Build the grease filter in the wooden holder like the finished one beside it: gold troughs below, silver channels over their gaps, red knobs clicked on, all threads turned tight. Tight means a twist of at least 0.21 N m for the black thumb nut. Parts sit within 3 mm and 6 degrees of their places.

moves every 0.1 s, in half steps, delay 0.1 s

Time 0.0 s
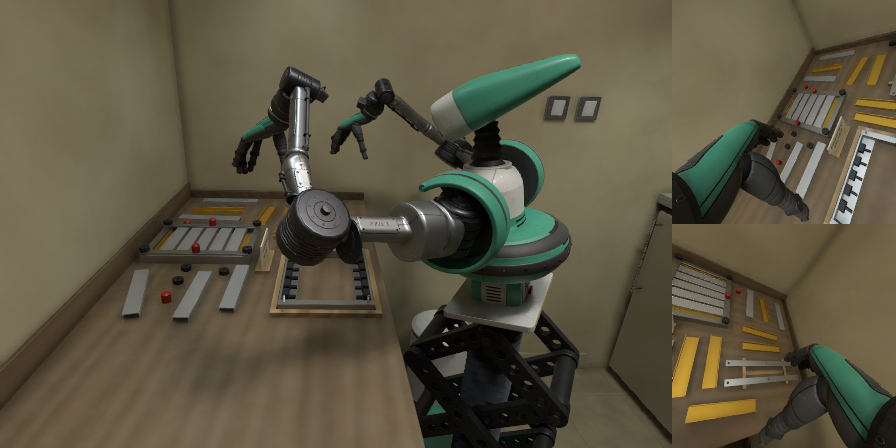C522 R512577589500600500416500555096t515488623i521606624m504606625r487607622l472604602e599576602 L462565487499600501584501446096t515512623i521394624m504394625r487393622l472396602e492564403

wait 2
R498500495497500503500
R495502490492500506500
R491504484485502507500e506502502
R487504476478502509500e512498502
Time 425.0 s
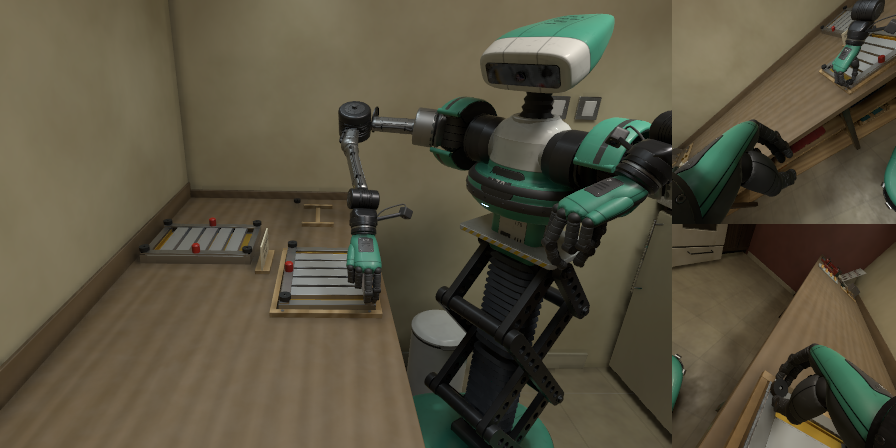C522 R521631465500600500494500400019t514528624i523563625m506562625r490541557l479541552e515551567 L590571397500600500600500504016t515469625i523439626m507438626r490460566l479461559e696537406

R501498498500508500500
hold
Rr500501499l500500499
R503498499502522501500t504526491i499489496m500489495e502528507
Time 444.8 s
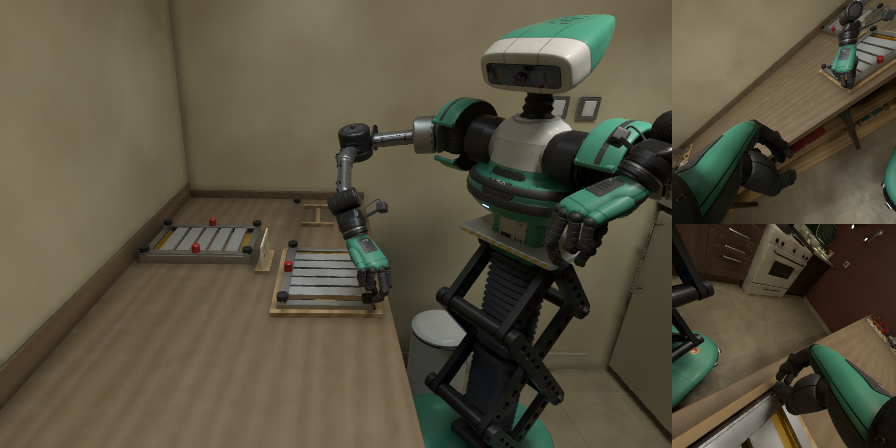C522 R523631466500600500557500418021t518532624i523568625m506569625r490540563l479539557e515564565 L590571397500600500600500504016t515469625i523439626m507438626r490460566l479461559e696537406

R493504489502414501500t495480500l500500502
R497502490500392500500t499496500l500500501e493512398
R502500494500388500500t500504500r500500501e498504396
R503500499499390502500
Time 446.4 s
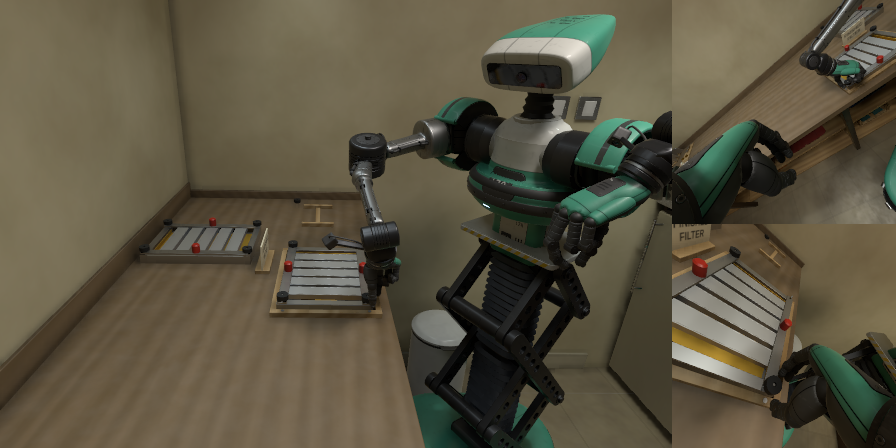C522 R524632465502600500518500598035t515522624i521573625m507572625r490540566l479539559e520563518 L590571397500600500600500504016t515469625i523439626m507438626r490460566l479461559e696537406

hold
Rt500502500i504498500m500497500
R487500502501502504500t500504500i503496500m500495500
R484500503501504504500m500495500
R484500503501504503500t500503500m500495500
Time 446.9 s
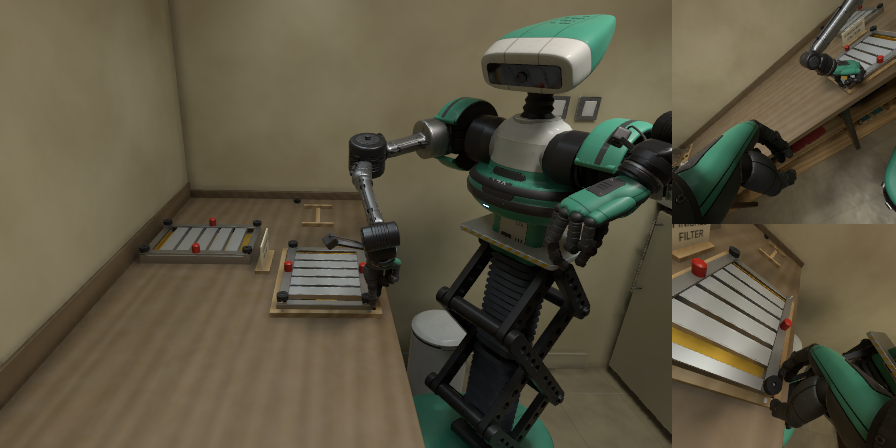C522 R524632464501600500520500598031t515525624i521573626m507569625r490540566l479539559e520563518 L591571397500600500600500504016t515469625i523439626m507438626r490460566l479461559e696537406

R486500504501510503500t500503501i502495500m500495500
R487500502501532504500m500495500e498498506
R487500502501554504500t500503500i502494500m500495500e496502511
R489500502501568503500t500501500i502493500m500495500e493508519
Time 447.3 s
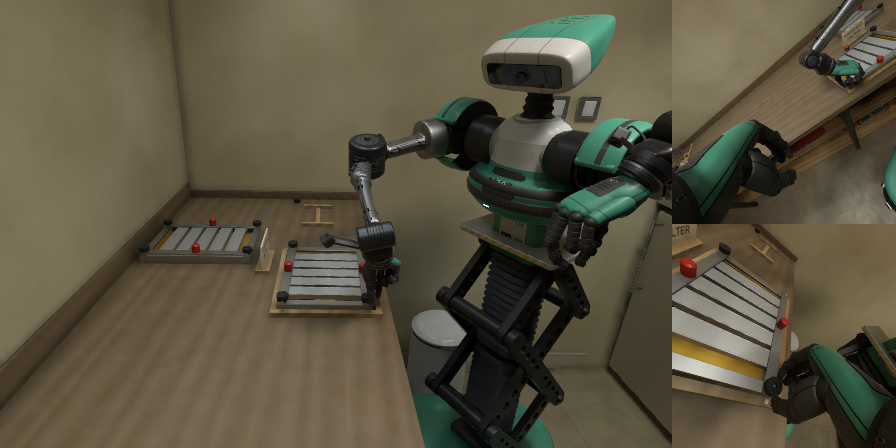C522 R523632465501600500535500594025t514527625i522571626m507563625r490540566l479539559e520563519 L590571397500600500600500504016t515469625i523439626m507438626r490460566l479461559e696537406

R492500504500568500500i501492499m500495500e490512524
R493500502500546500500t503500500m500495500
R494500504i500500499m500494500
R497500503501504503500m500494500
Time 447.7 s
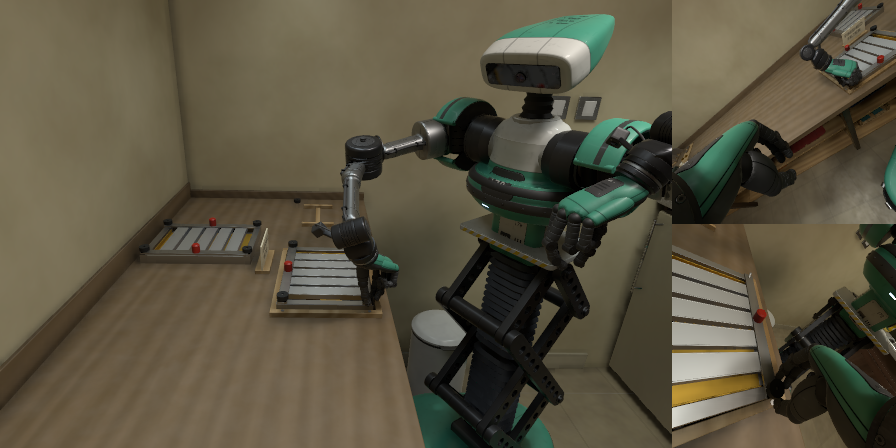C522 R522632464501600500567500575019t512526625i524564625m507556626r490540566l479539559e519565522 L590571397500600500600500504016t515469625i523439626m507438626r490460566l479461559e696537406

Rt503508499i500498500m499498499
R497502501501508503500t503520495i499492498m499494496r500500498l500501498
R496502499500540500500t504530490i498487496m499489493r500500497l501500497
R497500497500576500500t504531489i498487496m499487493
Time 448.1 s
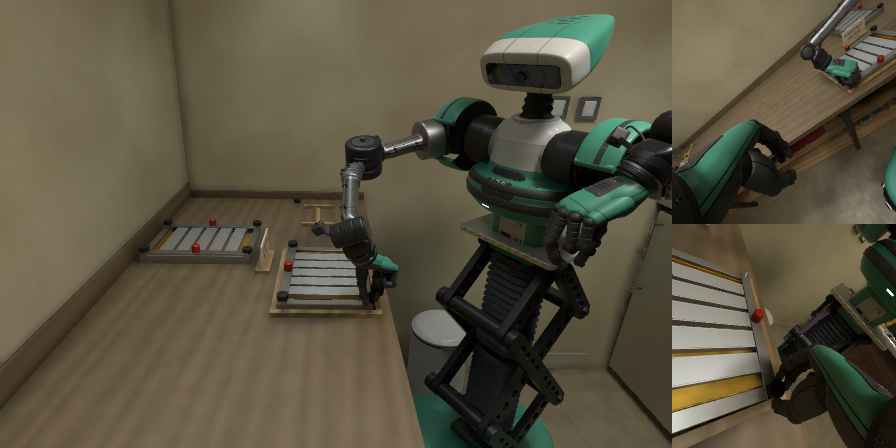C522 R522632464500600500570500572016t513528625i524563625m506555625r490540565l478539558e519565523 L590571397500600500600500504016t515469625i523439626m507438626r490460566l479461559e696537406

R497498497500596500500i498485495m499490495r500500497l501501497e483510555
R495498496500594500500t507526490i497484495r500500497l501501498
R496496499501560498500t508524491i497481494m500495498l500500498
R498496499498526499500t509521492m500494498r500500497l500500498
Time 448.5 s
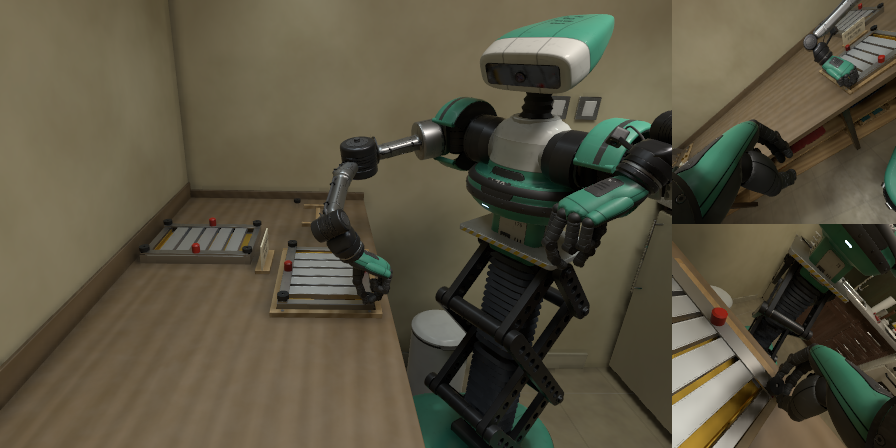C522 R521632463500600501598500519004t509536622i524563625m505547621r490540561l479540555e516567533 L590571397500600500600500504016t515469625i523439626m507438626r490460566l479461559e696537406

hold
Rt510523491i497481493m499492496r500501497l500501498
R497498501500500500500t508518494i497485495m500495497r500500498
R497498501500498500500t502506498i499495499m500498499r500500501l501500500
